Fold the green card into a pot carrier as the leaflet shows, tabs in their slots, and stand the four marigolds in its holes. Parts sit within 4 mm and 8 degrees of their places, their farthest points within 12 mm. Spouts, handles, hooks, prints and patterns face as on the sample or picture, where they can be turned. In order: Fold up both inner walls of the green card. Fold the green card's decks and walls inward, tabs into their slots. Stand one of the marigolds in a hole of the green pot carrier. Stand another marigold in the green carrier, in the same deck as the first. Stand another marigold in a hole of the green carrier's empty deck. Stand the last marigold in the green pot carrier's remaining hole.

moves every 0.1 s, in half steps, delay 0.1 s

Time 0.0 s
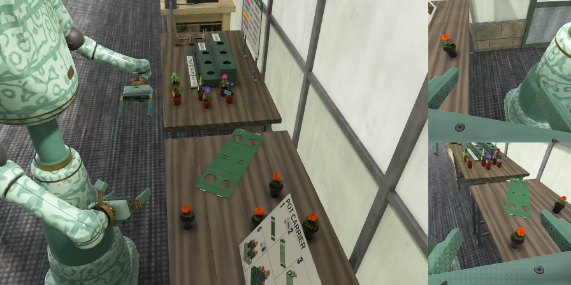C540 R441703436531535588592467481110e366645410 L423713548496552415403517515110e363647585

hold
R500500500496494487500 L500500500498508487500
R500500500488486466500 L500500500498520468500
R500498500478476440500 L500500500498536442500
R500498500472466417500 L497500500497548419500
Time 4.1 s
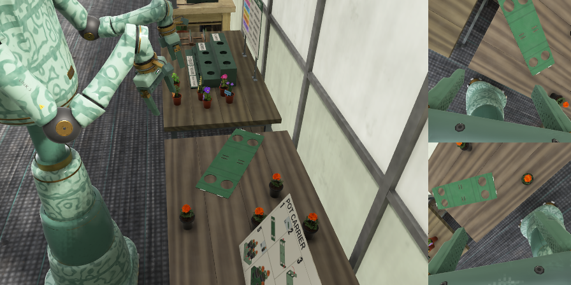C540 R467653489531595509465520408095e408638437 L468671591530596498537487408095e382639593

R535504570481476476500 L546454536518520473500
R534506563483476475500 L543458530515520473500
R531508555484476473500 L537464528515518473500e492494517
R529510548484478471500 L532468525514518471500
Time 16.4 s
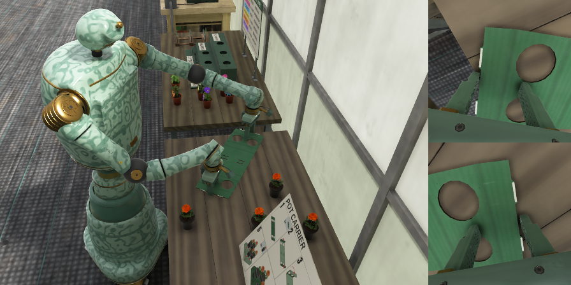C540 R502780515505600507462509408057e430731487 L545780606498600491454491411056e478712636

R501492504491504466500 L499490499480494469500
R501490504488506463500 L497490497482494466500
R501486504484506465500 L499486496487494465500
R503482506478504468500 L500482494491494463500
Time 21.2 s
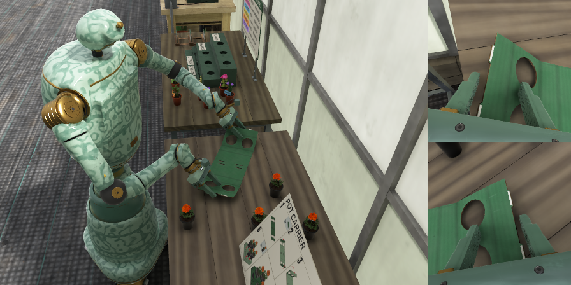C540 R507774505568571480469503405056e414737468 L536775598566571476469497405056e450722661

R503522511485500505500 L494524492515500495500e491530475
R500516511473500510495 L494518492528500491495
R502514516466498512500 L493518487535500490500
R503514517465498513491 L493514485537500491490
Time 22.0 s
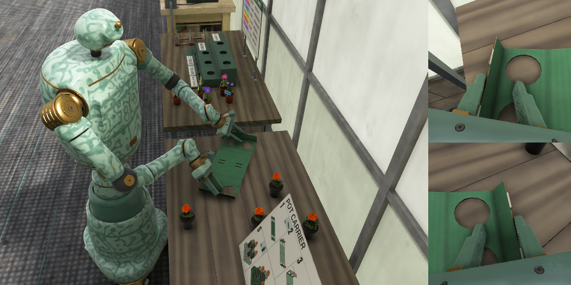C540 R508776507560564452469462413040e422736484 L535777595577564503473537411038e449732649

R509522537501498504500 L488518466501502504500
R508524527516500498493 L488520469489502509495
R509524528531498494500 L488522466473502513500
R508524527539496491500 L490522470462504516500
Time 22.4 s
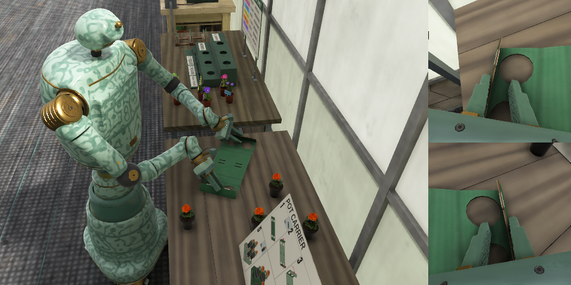C540 R509776511561565454468467411027e423736487 L534777591576565501473534410028e449734647

R506524525545496491500 L491522472456504516500
R506524523545496491500 L493522476456504516500
R505520518545498491500 L494518480458504518500
R503516514541498492500 L497514489464504518500
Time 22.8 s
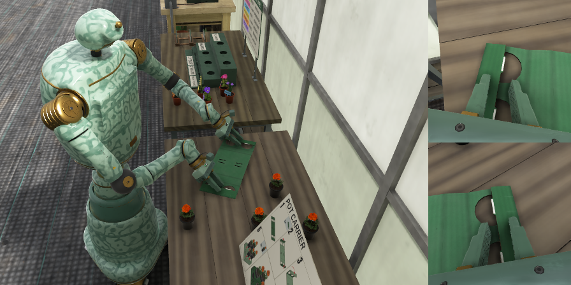C540 R510778515568569474468496405029e420737480 L533779588570569481469504405029e448731653

R500510500527498495500 L499508499475502512500
R500506500514498500500 L500504500487500507500
R497490494 L503488506
R496470487500500503500 L504468513500500503500
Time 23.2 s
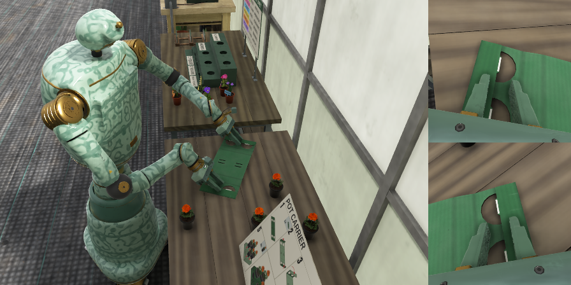C540 R510777514569570483469508405029e417738475 L533778588566570473469492405029e448728656

R495446479 L507444518e509474522
R494434477500500500503 L507432521501500499503e509468525
R491436472 L509436525e509464528
R490448468499500501500 L512448531e508462530
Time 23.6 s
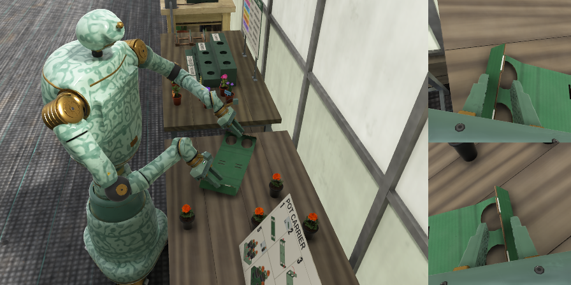C540 R508764510569570483469507405032e417736471 L534765593566570474469493405032e450721662

R485470455 L515470545501502501500e502464530
R482488447 L518486553503502500500e496464530
R487498462 L511498538
R494500486499500501503 L503500514500500500503
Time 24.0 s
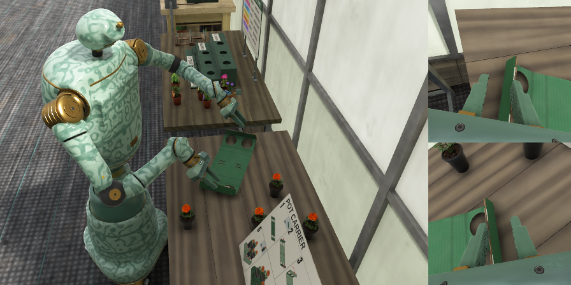C540 R505760500569570482469506405032e413735463 L537761602566570474469494405032e450714667

hold
hold
R500500500
hold
hold
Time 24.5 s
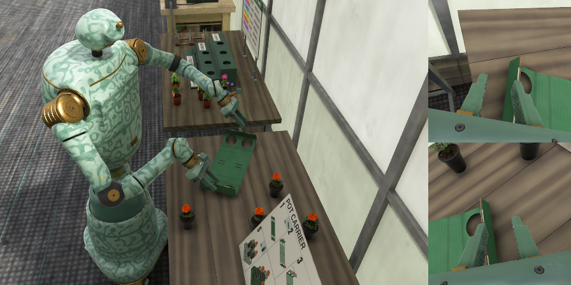C540 R505760500568571482469506405035e413735464 L537761602566571474469494405035e450714667

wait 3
L499500501
hold
hold
L500500500
hold
R499510496 L500508503501500501500
R494530489501500504500 L499522510503500506500
R494558489502498507500 L497546511503498506500
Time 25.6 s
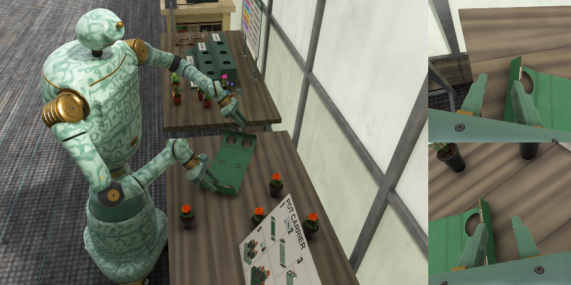C540 R505763499567572482469506405035e413735463 L537764603565572475469494405035e450714667

R497580494 L497574506
R499574501499500501500 L497576497503500500500
R500546506497500500500 L496548493
R500516508496500501500 L496516493504500499500
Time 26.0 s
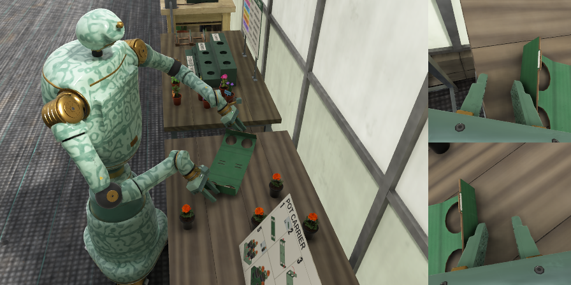C540 R505777499566573482469504405035e411736464 L537776604564573476469496405035e449720663

R502498510493500502500 L496498493507500498500
R502486510489500503500 L496486490511500497500
R504472513486498506500 L494476489515500495500
R507456521479498507500 L493464482520500494500
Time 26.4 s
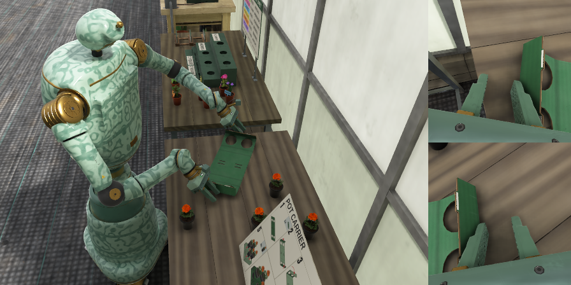C540 R505775500564573476469496405034e414736467 L537774603566573482470504405034e450721662

R509442531472498509500 L490450470528500491500
R513438544466500512500 L488444458535500490500e518530456
R518446551463500512500 L485452449538500489500e517540442
R521458559468498510506 L482462444532500490506e519542435
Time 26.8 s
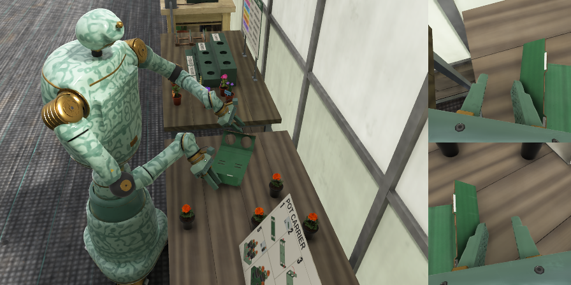C540 R508762509558569456470468410036e423735481 L534763594572569502471532410034e453726654

R519470563475498509500 L479472438527500492500e514538433
R518486562483500506509 L481488440517500497514e509534436
R516502555494500503500 L482504444506500500500
R512514542508498497507 L485516458492500503507
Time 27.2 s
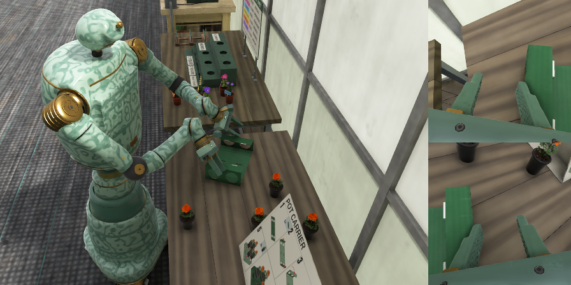C540 R511759519555566450472458414048e430731496 L531760584574567508472541413048e455733642

R508522527524498490500 L491520475476502505500
R503524514532500487505 L496522487465502508505
R502524507537500485500 L497524494462502508500
R499522504535502484500 L497522497462498508500
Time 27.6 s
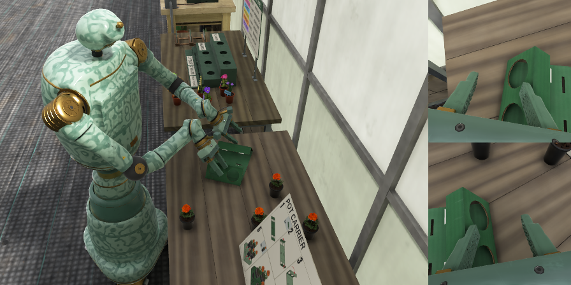C540 R513764523562570464469480407060e428733491 L530765580571570493470520407060e453732645

R496522501535506484500 L496522499463494509500
R494520503535510487500 L494520500465490508500
R497518503535514487500 L494518500465486508500
R496518504535514487503 L494516500463486509503
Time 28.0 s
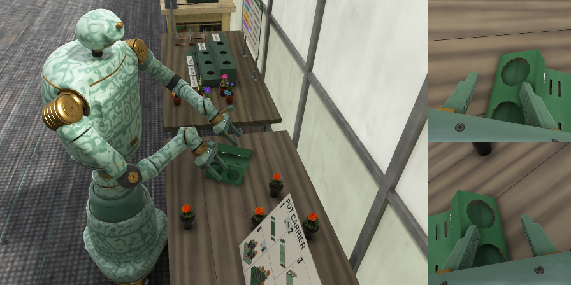C540 R512768524568570478462508408060e423736485 L528769579568570478477492403060e449732650

R496516504534514488500 L494516500465486510500
R496514507534514488500 L493516499466486512500
R496514507535514490500 L493514496466488512500e477508506
R496512507537514491500 L493512496466488512500
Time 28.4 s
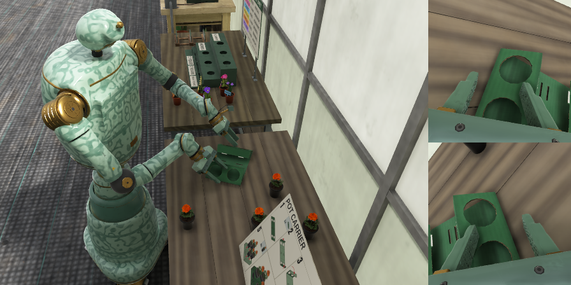C540 R511772525572568489455535418063e417739483 L527772579565568467488466407060e445733652

R497510509535514492500 L491512494465486513500
R497508509525510494500 L493508496473490510500
R499504504514504497500 L497504497489496506500
hold
